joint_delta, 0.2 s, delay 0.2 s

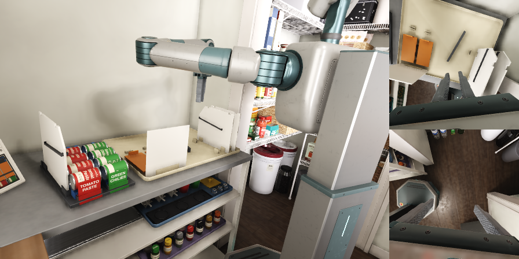R joints 22 110 -53 139 -101 56 -140, 278 -498 142, 0 0 -100, 0 -100 0, 128. L joints 93 54 -81 123 -82 99 -68, 495 269 289, 0 0 -100, 68 -73 0, 28. Torso joints 758. Base. Camera -527 752 467, 87 -40 -29, -39 -92 10

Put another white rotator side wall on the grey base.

R499499497499496498501500 L478351484450460477395500 T502 B500500500
